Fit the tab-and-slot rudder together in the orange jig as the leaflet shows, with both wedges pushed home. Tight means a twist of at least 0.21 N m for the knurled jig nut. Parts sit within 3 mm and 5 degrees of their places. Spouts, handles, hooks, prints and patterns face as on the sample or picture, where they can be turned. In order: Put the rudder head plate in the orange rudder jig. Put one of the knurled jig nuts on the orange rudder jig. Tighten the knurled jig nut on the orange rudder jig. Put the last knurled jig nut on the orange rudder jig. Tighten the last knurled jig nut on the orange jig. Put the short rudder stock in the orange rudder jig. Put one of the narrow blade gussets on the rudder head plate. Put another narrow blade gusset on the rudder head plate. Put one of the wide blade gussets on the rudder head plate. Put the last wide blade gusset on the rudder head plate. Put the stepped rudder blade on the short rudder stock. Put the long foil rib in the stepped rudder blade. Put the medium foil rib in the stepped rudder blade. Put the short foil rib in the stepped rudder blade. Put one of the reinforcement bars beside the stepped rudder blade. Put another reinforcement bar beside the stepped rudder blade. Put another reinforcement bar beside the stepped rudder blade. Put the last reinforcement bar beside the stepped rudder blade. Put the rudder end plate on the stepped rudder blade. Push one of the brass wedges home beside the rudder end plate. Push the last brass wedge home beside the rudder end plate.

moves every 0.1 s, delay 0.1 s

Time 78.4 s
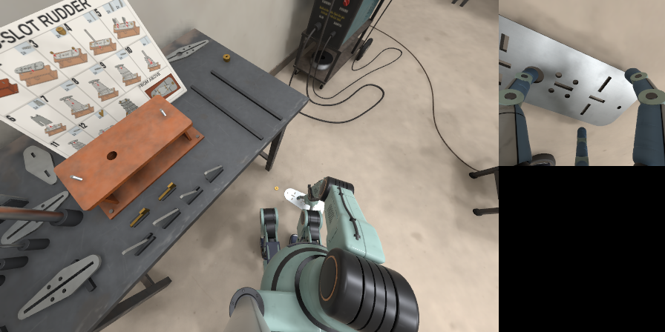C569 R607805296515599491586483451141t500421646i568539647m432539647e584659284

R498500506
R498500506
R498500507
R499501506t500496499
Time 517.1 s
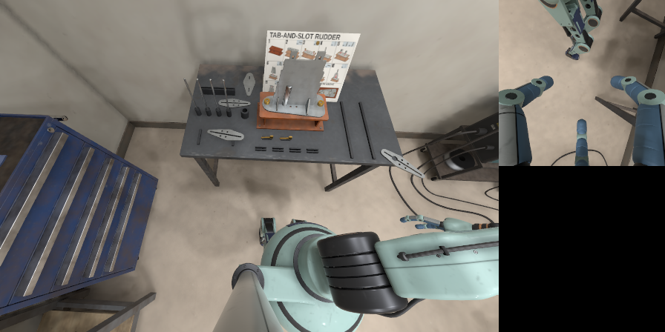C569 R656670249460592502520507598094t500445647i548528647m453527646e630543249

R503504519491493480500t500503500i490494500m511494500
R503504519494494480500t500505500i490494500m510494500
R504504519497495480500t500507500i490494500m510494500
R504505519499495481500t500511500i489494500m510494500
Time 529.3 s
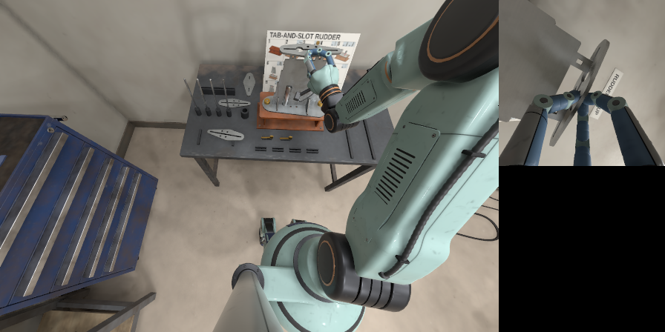C569 R552597387473490596501401489001t500489645i504505643m494505644e562524292

R500502500
hold
hold
hold
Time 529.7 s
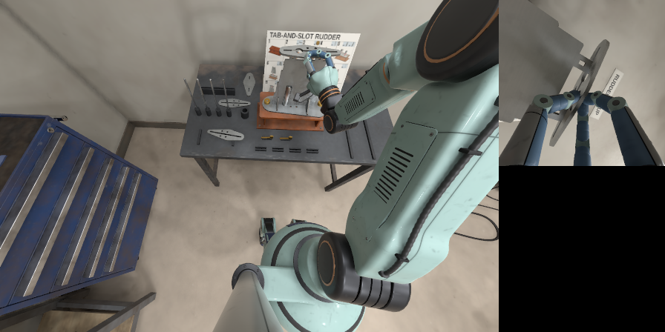C569 R552598387473489596501401489001t500489645i504505643m494505644e562525293

R500506499
R500513500
R500519500
R500520500
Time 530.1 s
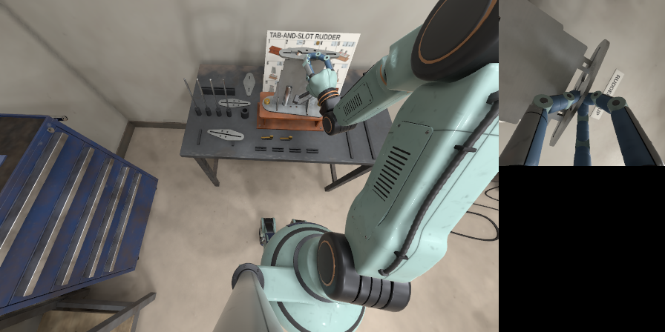C569 R552601387473490596501401489001t500489645i504505643m494505644e563527295

R500521500500500500500
R500521500
R500521499499500500500
R500521499
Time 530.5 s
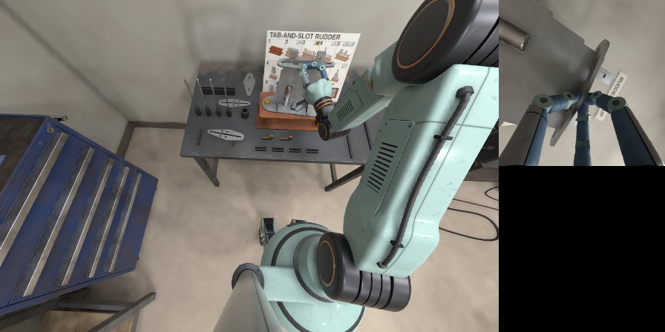C569 R552610387473490596501401490001t500489645i504505643m494505644e564534301

R500522500
R500522500
R500521500
R499520500499500500500
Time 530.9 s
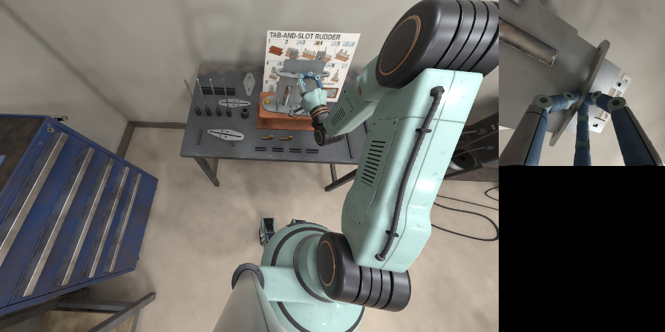C569 R552620387473491596501400491001t500489645i504505643m494505644e565541307

R499516500
R500511499
R500506499
hold
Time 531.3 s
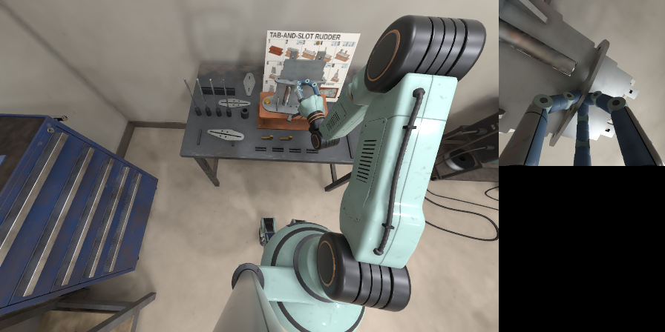C569 R552628387473492596501400492001t500489645i504505643m494505644e565547311

R500499500
hold
hold
R500501500
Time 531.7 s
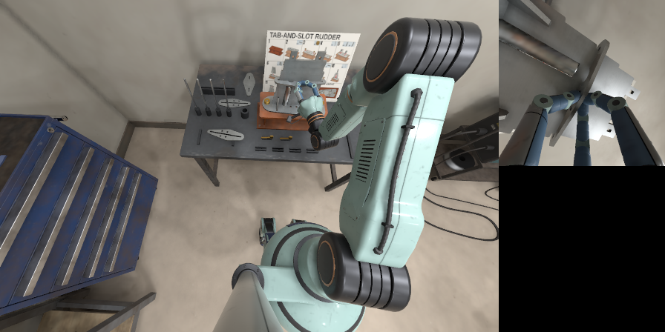C569 R552628387473492596501400492001t500489645i504505643m494505644e565547311

R500504500
R500505500
R500504500
R500503500
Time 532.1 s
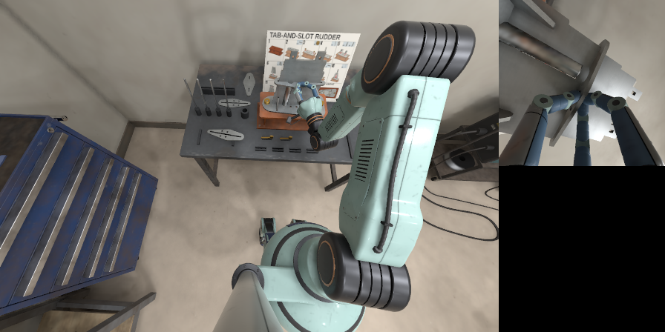C569 R552630387473492596501400492001t500489645i504505643m494505644e565549312

R500503500
hold
hold
hold
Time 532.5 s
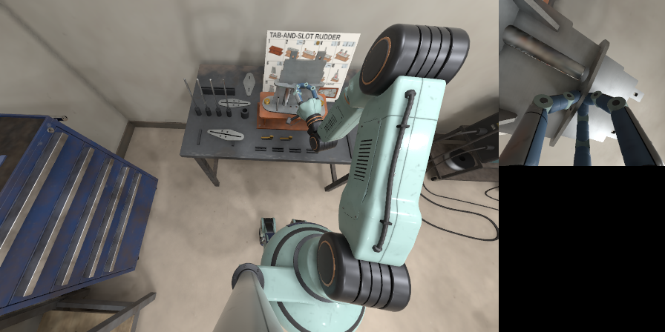C569 R552631387473492596501400492001t500489645i504505643m494505644e566550313

R500502499
R500504499
R500505500
R500505500
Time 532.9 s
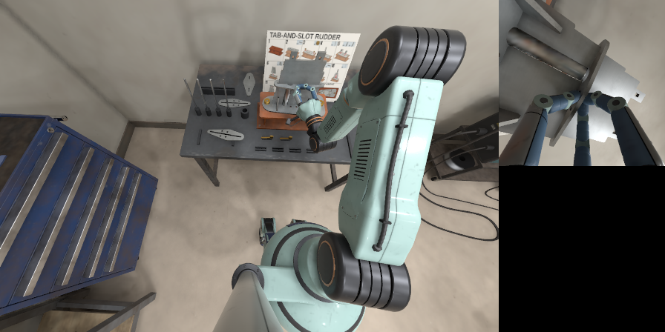C569 R552632387473492596501400492001t500489645i504505643m494505644e566551313

R500504500
R500503500
hold
hold
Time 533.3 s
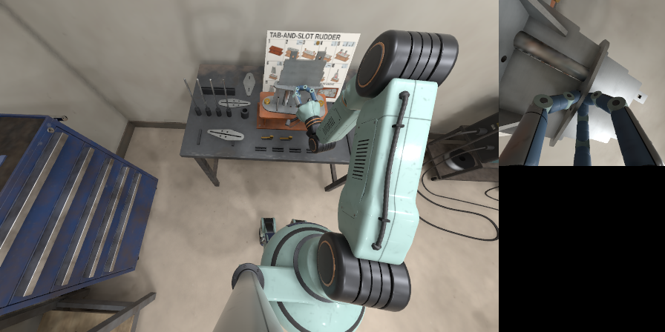C569 R552634387473492596501400492001t500489645i504505643m494505644e566553314

hold
R500505499
R500511499501500501500
R500514500
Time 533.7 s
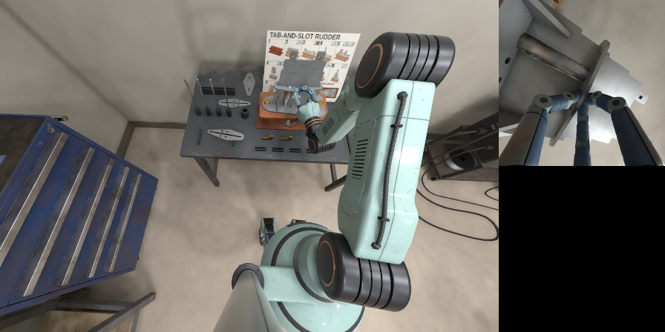C569 R552636387473492596501400492001t500489645i504505643m494505644e566554315

R500514501501500500500
R500513500
R500512499501500500500
R500508500
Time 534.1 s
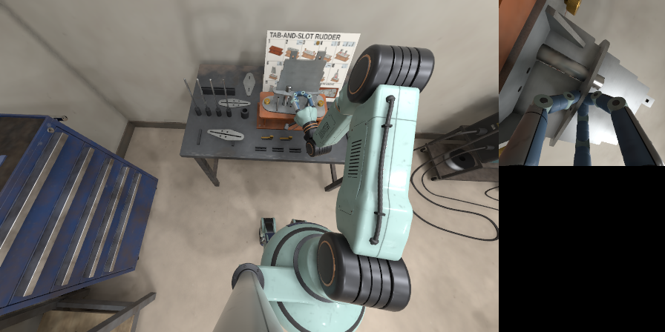C569 R552642387473491596502400491001t500489645i504505643m494505644e566560318

R500506500501500500500
R500504500
R500503500
hold
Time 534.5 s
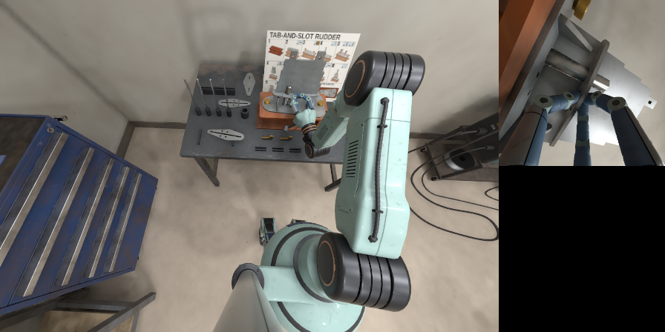C569 R552645387473490596502401490001t500489645i504505643m494505644e567564319

hold
hold
R500501499t500518490i482487485m519487485
Rt500506497i493495496m507495496
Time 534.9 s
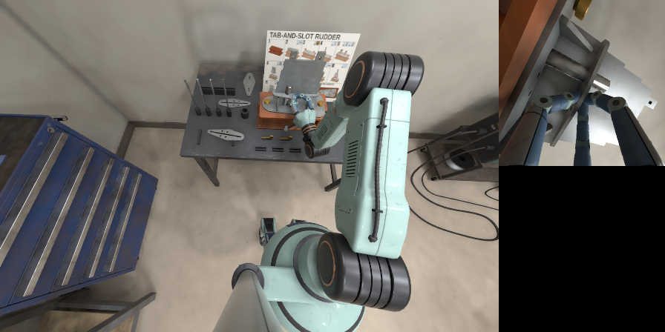C569 R552645387473490596502401490001t500489645i504505643m494505644e567565319

R500500500t500499500i501500500m499500500
Rt500497500i503502500m497502500
hold
hold
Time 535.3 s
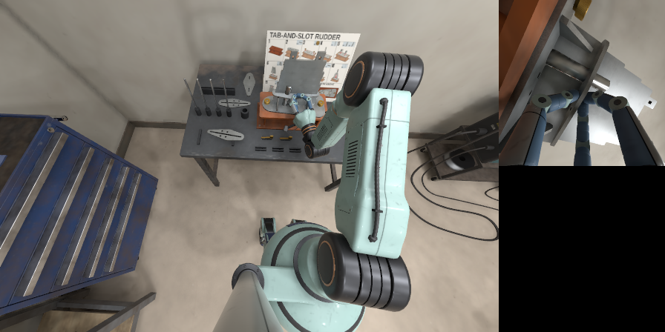C569 R552645387473489596502401490007t500486646i507507644m492507644e567565320

hold
hold
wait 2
R503501489
R505503479t500495500i507503501m494502501
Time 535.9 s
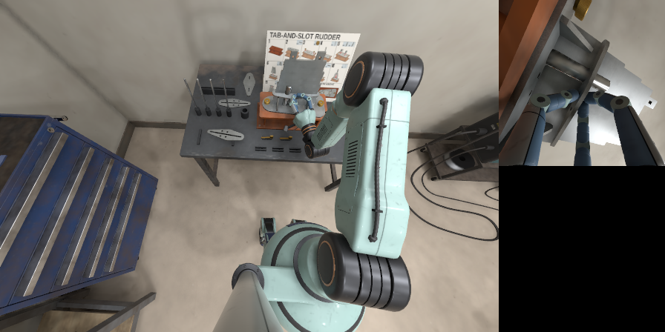C569 R552645387473489596502401490009t500486646i507508644m491508644e567565320

R505503475498500498500t500482501i520510502m480510502
R500502476495499495500t500470501i530515502m470515502
R490500484491498491500t500468501i531516502m469516502
R481499493488497487500i522511501
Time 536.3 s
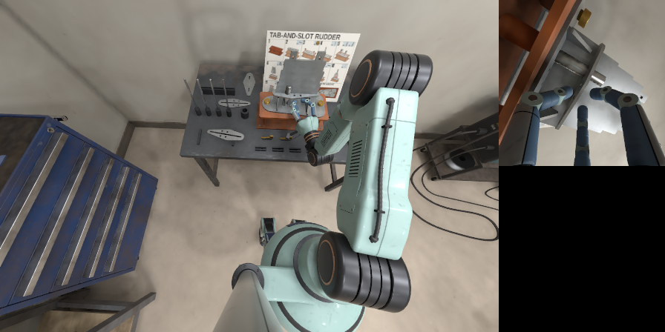C569 R553646377472494596498400493041t500470647i523515646m476515646e569563318

R474498496486495484500
R472498496486494482500
R471498496487493482500i503501500m498501500
R471498496488492482500t500499500
